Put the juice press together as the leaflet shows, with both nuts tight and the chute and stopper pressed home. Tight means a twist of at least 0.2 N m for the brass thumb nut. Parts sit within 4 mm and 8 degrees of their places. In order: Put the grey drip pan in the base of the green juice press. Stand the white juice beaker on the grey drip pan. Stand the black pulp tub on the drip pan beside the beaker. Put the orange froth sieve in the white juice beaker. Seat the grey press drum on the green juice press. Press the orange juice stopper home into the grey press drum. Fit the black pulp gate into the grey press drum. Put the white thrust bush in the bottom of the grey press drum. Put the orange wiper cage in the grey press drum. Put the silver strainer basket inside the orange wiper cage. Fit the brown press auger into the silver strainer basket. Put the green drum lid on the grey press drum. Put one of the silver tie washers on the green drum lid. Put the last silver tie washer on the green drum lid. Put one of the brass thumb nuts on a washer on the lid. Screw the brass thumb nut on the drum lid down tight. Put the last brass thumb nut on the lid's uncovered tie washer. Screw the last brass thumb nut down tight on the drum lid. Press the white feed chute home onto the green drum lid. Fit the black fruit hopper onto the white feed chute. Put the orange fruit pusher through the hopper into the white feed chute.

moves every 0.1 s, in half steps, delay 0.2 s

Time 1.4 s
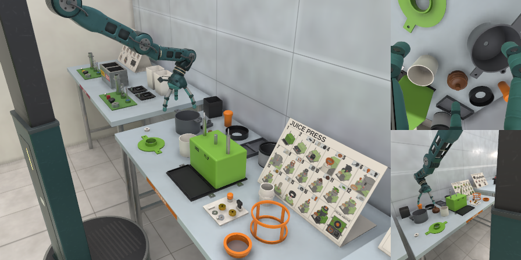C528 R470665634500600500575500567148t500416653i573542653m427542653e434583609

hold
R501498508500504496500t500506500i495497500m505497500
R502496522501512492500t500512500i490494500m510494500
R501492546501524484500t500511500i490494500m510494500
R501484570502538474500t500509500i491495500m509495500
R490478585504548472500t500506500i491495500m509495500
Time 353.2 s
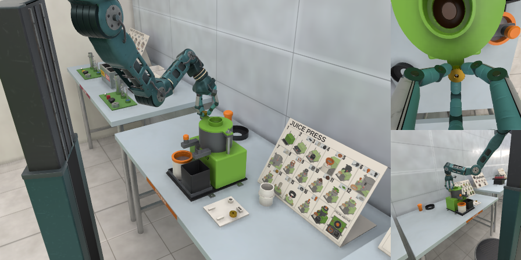C528 R503650575500600500402500521019t500484652i516509652m484509651e457603521

R498498501500554500500
R499498503500544500500
R499498503500530500500
hold
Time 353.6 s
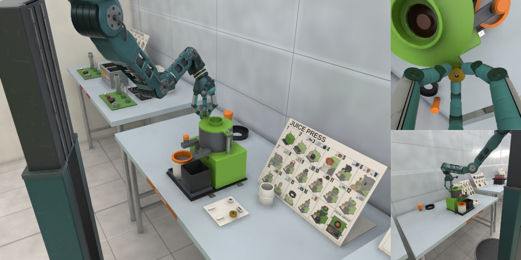C528 R503650575501600501419500558019t500484652i516509652m484509651e459598526

hold
Rt500520489i474485483m525486483
Rt500507497i490494496m509495496
Rt500499500i501500500m499500500
Rt500499500
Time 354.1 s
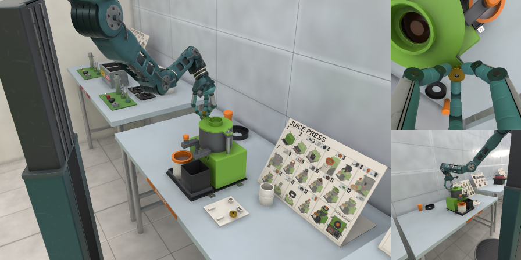C528 R503650575501600500424500565020t500483652i516509652m483510652e460597527

Rt500499499i501501499m498501500
Rt500499499i501501499m498501500
Rt500494499i504502499m495503500
Rt500493500i505503500
hold
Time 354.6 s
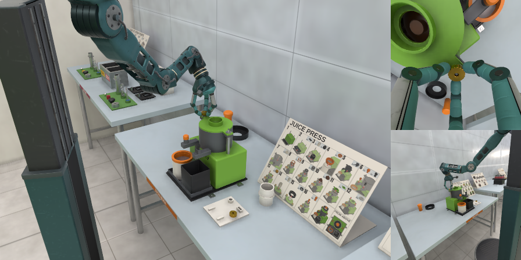C528 R503650575501600501425500566026t500480652i519511652m481511652e460597527

Ri502501501m499501501
hold
hold
R500488500t500499500m499500500
R502476499
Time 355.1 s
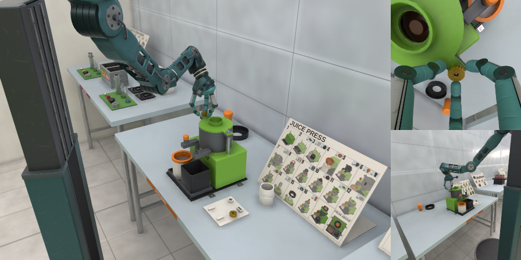C528 R503650575501600501425500566037t500474652i523513652m477513653e460597527

R518462492500498500500i501500500
R541458484498494501500
R571466472499488503500
R594478459500484500500
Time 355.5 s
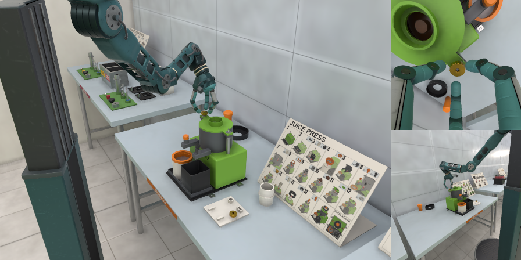C528 R505644574501600500424500565038t500473652i523513653m477513653e462596527

R603490442500484500500
R601500430500484500500
R590512420500482500500
R579520412499482498500
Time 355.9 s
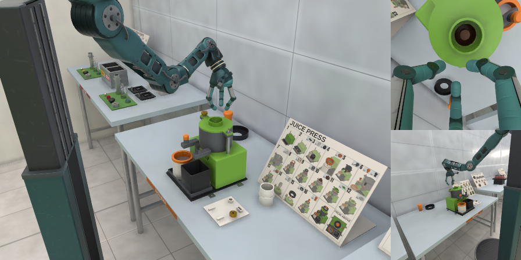C528 R525640564499600500417499556038t500473652i524514653m477514653e472595521

R563530405501482497500
R549542399502484499500
R535554398500486500500
R520566401499486498500
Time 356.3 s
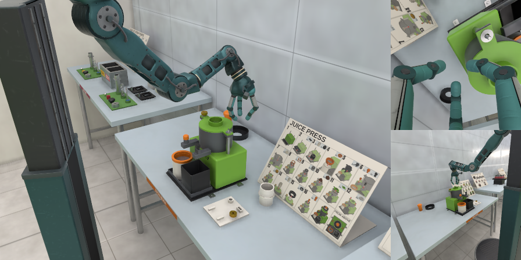C528 R541645544499600500410499544038t500473652i524514653m477514653e476601508

R507576407499486498500
R497582410499488498500
R488582413499488498500
R479584413500488500500
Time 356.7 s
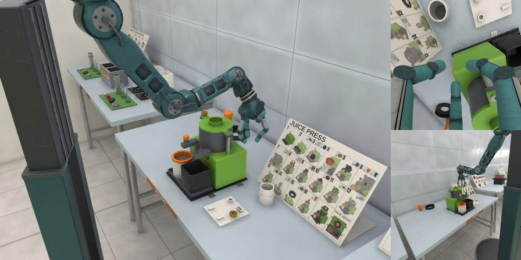C528 R545660523499600500406499534038t500473652i524514653m477514653e471609495

R472584413500488500500
R465584414500488500500
R458582418501488497500
R452582423499488498500
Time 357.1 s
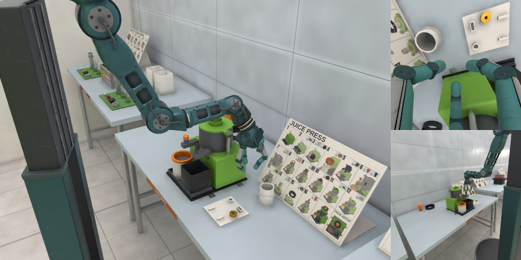C528 R540678504499600499403499525038t500473652i524514653m477514653e461615484

R453580432500490500500
R459572443500490500500
R471554461
R485534481
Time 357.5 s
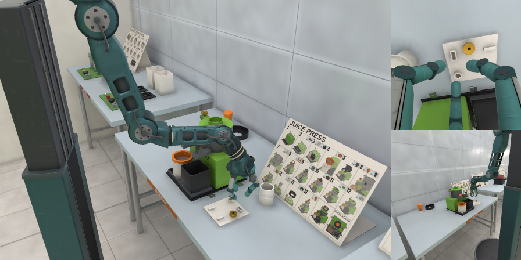C528 R531696488499600500401499517038t500473652i524514653m477514653e452618478

R493516492499498498500
hold
R498500501500500500500
hold
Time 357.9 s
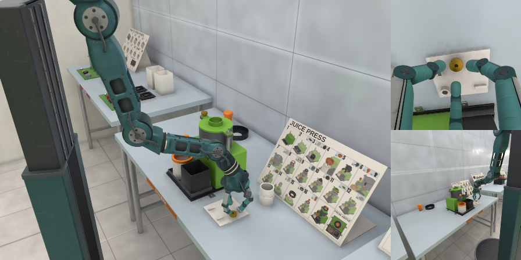C528 R527703484500600499401500514038t500473652i524514653m477514653e450619477

R500502500
R502506499
R500514500
R500524500
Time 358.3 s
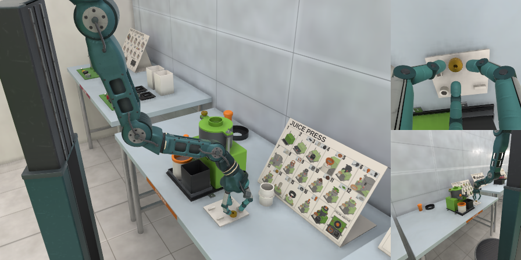C528 R527703484500600500401500515038t500473652i524514653m477514653e451619477

R501530502
R501526502
R500518500
R500508500
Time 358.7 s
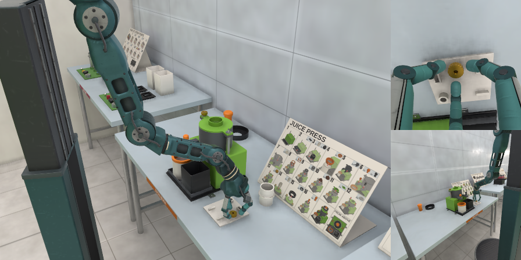C528 R527709484499600500401500515038t500473652i524514653m477514653e454618478

hold
hold
Rt500502501i497498500m502499500
Rt500507501i493496500m507496500
Rt500504500i498499499m502499499
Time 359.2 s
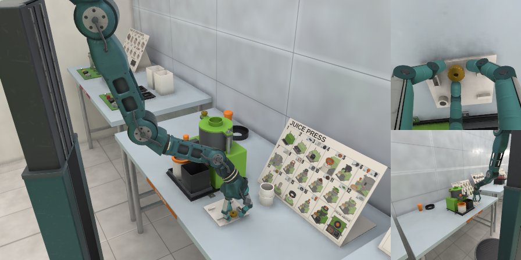C528 R527710484500600500401500515038t500473652i523514653m477513652e455618478

Rt500505498i493496497m508495497
Rt500503500i498499500m502499500
Rt500504500i497499501m502499501
Ri503502501m497502501
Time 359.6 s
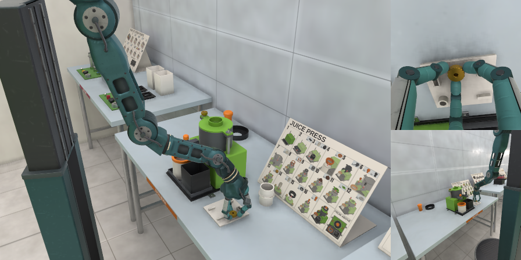C528 R527710484500600500401500515024t500479652i518510651m483510651e455618478

Rt500502498i496498498m503498498
Rt500508496i488493494m511493494
Rt500513493i481489490m519489490
Rt500514494i482490490m518489490
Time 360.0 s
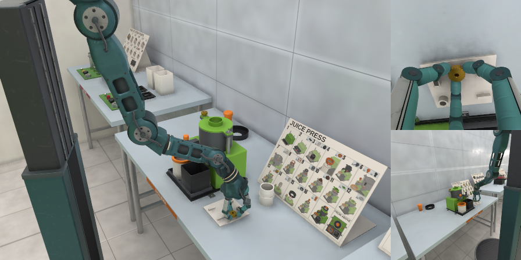C528 R527710484500600500401500515022t500482651i517510651m483510651e454618478

hold
Rt500513494
hold
hold
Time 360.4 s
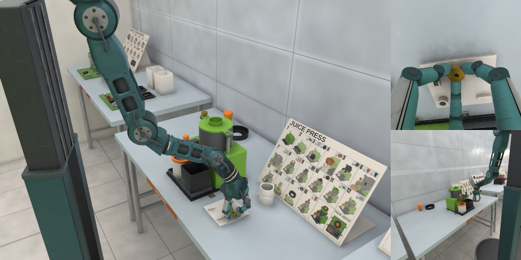C528 R527710484500600500401500515020t500483651i516509651m484509651e454618478

R500492500
R502482499
R507460492500504500500
R515438482500510500500
R529418470500518500500
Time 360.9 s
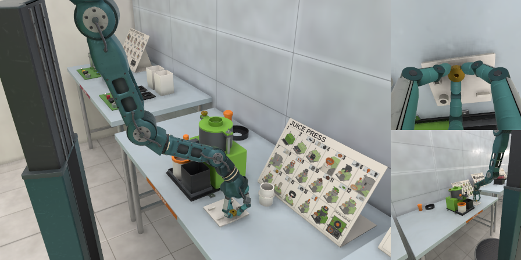C528 R528707484500600499401500515020t500483651i516509651m484509651e452618478

R541406459500526500500
R547400449501528502500
R549398445501530502500
R550400442498530501500
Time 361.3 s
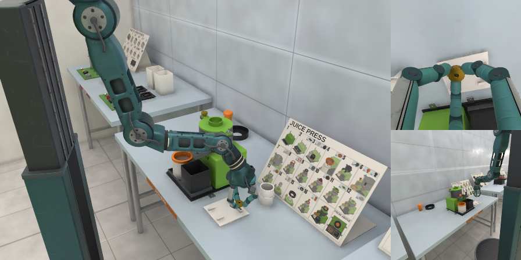C528 R535688477500600500405500530020t500483651i516509651m484509651e454618476

R549400440498530501500
R547402437500530500500
R546404435500528500500
R547404432498528501500
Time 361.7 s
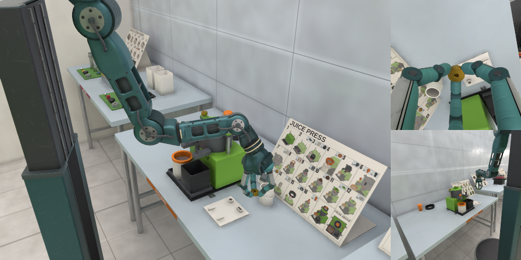C528 R545667464500600501414500551020t500483651i516509651m484509651e466614473

R546404431498528501500i483489490m516489490
R541410431498526501500i483489490m516489490
R537418436500524500500i483489490m516489490
R527438450500518500500i484489490m516489491
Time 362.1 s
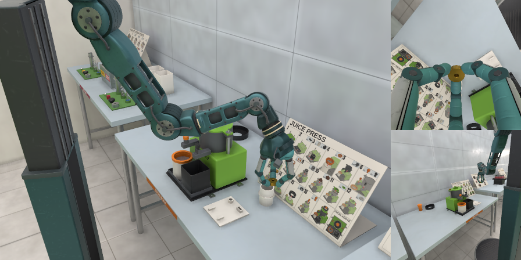C528 R555646449500600500426500568020t500483651i516509651m484509651e481606468

R516458468498512501500i484489490m516489491
R507480484i484489490m516489491
R503494496500502500500i484489490m516489490
Ri484489490m516488490
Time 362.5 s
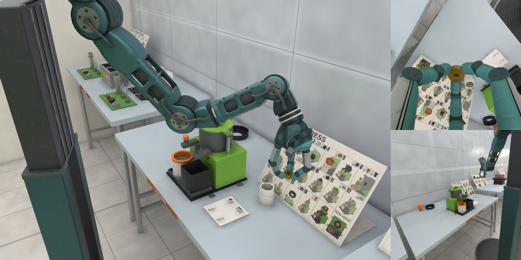C528 R560634439500600500435500576020t500483651i516509651m484509651e489600464

Ri484489490m516488490
Ri484489490m516488490
Ri484488490m516488490 B499500495
Ri484488490m516488490 B497500486
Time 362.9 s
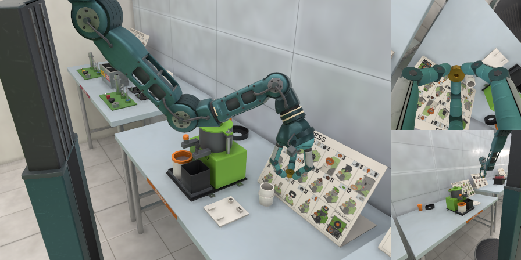C528 R560634439500600500435499576020t500483651i516509651m484509651e489600464

Ri484488490m516488490 B494500475
R496498498i484488490m516488490 B492500465
Ri484488490m516488490 B490500456
R498498497i484488490m516488490 B488501448
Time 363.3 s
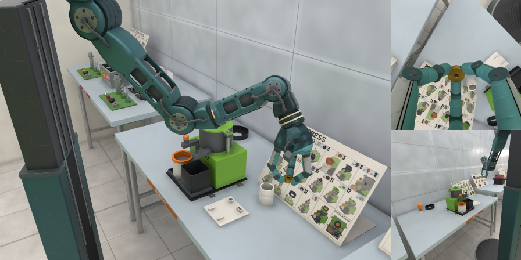C528 R556634429500600500441500581020t500483651i516509651m484509651e486600459

Ri484488490m516488490 B486501441
R499498498i484488490m516488490 B485501435
Ri484488490m516488490 B484501430
Ri484488490m516488490 B483501425
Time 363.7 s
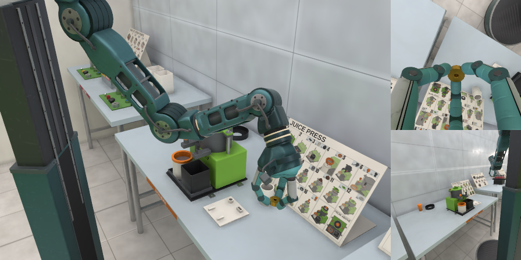C528 R540634404500600500456499590020t500483651i516509651m484509651e476600446

Ri484488490m516488490 B482501422
Ri484488490m516488490 B482501421
Ri484488490m516487490 B482501421
Ri484488490m516487490 B483501422
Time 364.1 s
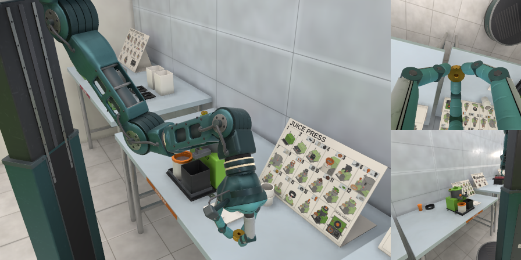C528 R512634376500600501478499598020t500483651i516509651m484509651e460600432

R500500500i484488490m516487490 B483501425
R500500500i484488490m516487490 B484501429
Ri484488490m515487490 B485501435
Ri485488490m515487490 B487501442
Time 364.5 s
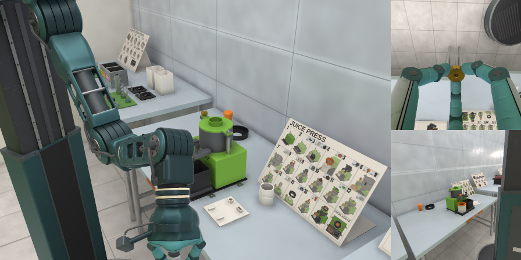C528 R480634356500600501501499600020t500483651i516509651m484509651e443600422

R501500502i485487490m515487490 B489501449
R503500503i485487490m515487490 B491501458
Ri485487490m515487490 B493501467
Ri485487490m515487490 B495501478
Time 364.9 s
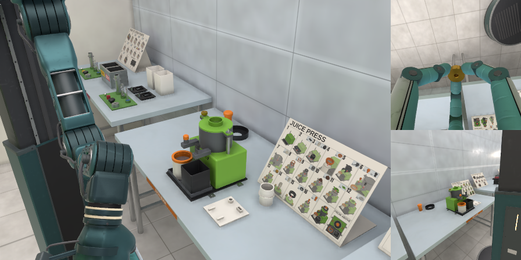C528 R456634347500600501517499599020t500483651i516509651m484509651e429600418

Ri485487490m515487490 B498501488
R504500501i485487490m515487490 B500501497
Ri485487490m515487490 B500501505
Ri485487490m515487490 B500501513
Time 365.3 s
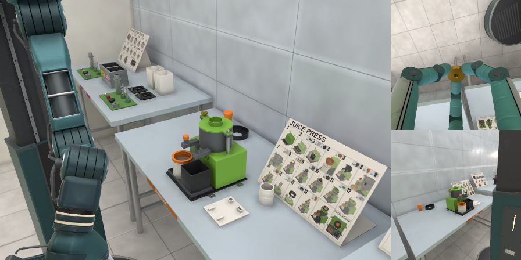C528 R450634345500600500521499598020t500483651i516509651m484509651e426600417

Ri485487490m515487490 B500501521
Ri485487490m515487490 B500501528
R502498502i485487490m515486490 B500501535
Ri485487490m515486490 B500501542
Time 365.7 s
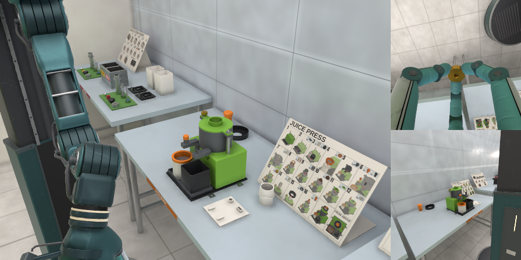C528 R458634349500600501515499599020t500483651i516509651m484509651e429600420

Ri485487490m515486490 B500501547
R502500501i485487490m515486490 B500501553
Ri485487490m515486490 B500501559
Ri485487490m515486490 B499501564
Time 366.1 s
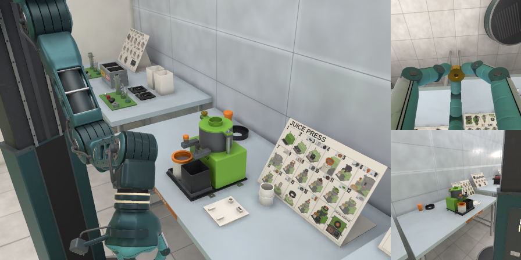C528 R476634361500600501501499600020t500483651i516509651m484509651e438600426

Ri485487490m515486490 B499501568
Ri485487490m515486490 B499501572
Rt500513493i485487490m515486490 B500501576
R502500501i485487490m515486490 B500501579
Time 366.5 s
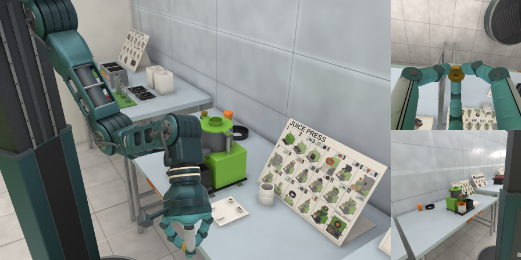C528 R499634381500600500481500598020t500483651i516509651m484509651e448600438

Ri485487490m514486490 B499501580
Ri485487491m515486491 B499501582
Ri485487491m515486491 B499501584
Ri485487491m515486491 B499501585
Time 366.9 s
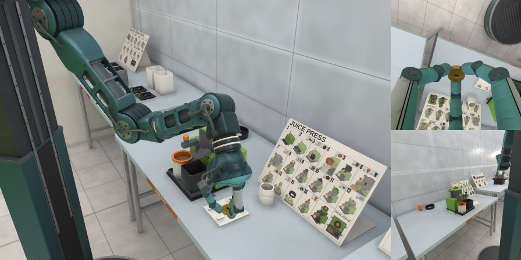C528 R520634411500600500457499591020t500483651i516509651m484509651e457600454

Ri485486490m515486490 B499501584
Ri485486490m515486490 B499501583
Ri485486490m515486490 B499501581
Ri485486490m515486490 B498501580
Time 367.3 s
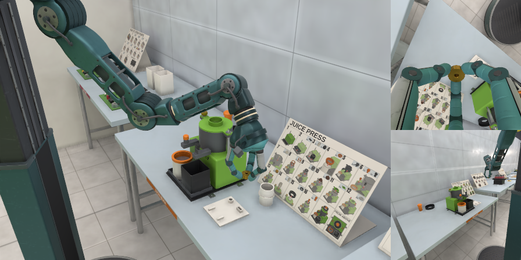C528 R533634447500600500436500577020t500483651i516509651m484509651e461600473

Ri485486490m515486490 B498501577
Ri485486490m515486490 B499502574
Ri485486490m515486490 B499502570
R500500500i485486490m515486490 B499502565
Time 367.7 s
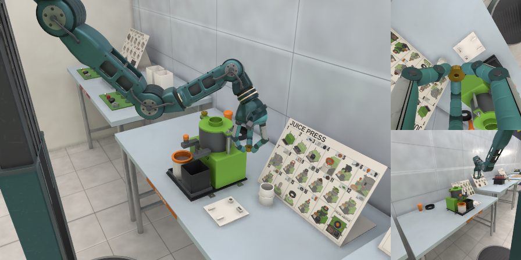C528 R537634482500600500420500560020t500483651i516509651m484509651e461600490

Ri485486490m515486490 B499502561
Ri485486490m515486490 B499502556
Ri485486490m515486490 B498502549
Ri485486490m514486490 B498502543
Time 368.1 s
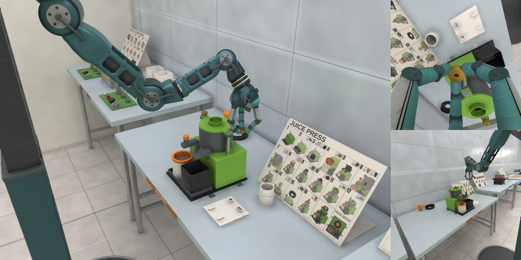C528 R534634510499600500410500544020t500483651i516509651m484509651e458600504

R500498498i485486490m514486490 B499502538
Ri486486490m514486490 B499502532
R502500498i486486490m514486490 B499502524
Ri486486490m514486490 B500502517
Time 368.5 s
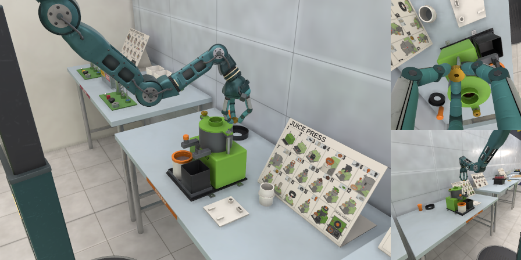C528 R529634527500600500406500533020t500483651i516509651m484509651e455600512

R500500496i486486490m514486490 B500502509
Ri486486490m514486490
Ri486486490m514486490
Ri486486490m514486490
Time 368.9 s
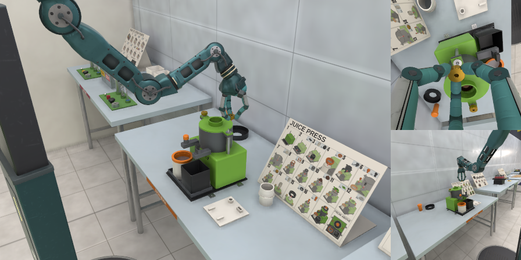C528 R528634531500600500405500530020t500483651i516509651m484509651e454600514

Ri486486490m514486490
Ri486486490m514486490
Ri486486490m514486490
Ri486486490m514485490
Ri486486490m514485490
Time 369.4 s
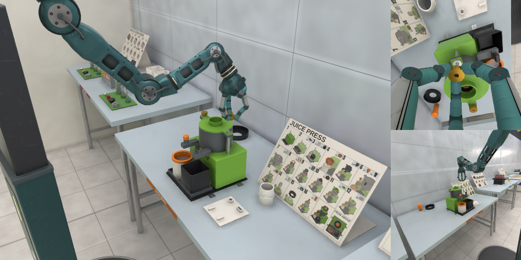C528 R528634531500600500405500530020t500483651i516509651m484509651e454600514

Ri486486490m514485490
Ri486486490m514485490
R500502500i486486490m514485490 B500500500
R500514500i486486490m514485490e500514500
R500528500t500514493i486486490m514485490e500528500
R498532500i486486490m514485490e500536500
R500524500i486486490m514485490e500528500
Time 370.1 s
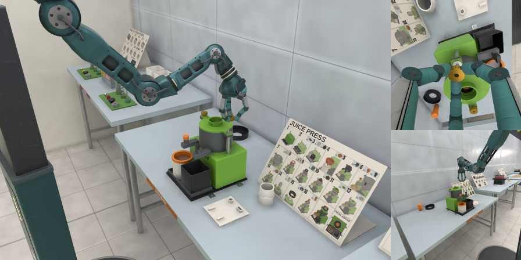C528 R528637531500600500405500530020t500483651i516509651m484509651e454603514

Ri486486490m514485490
Ri486486490m514485490
Ri486486490m514485490
Ri486486490m514485490
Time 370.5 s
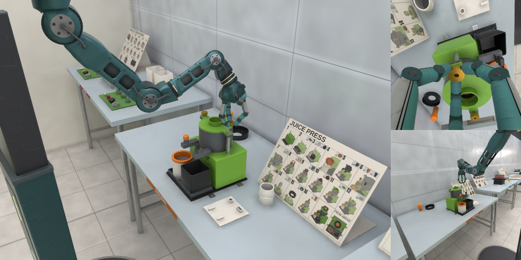C528 R528640531500600500405500530020t500483651i516509651m484509651e454606514

Ri486486490m514485490
R500502504i486486490m514485490
R495510512500498500500i486486490m514485490
R491518520500496500500i486486490m514485490
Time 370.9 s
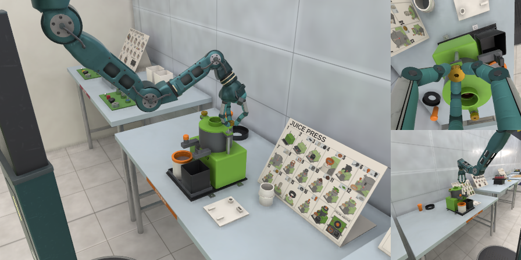C528 R528640531500600500405500530020t500483651i516509651m484509651e454606514

R489522525500494500500i486486490m514485490
R491518524i487486490m514485490
R493510514500498498500i487486490m514485490
Ri487486491m514485490
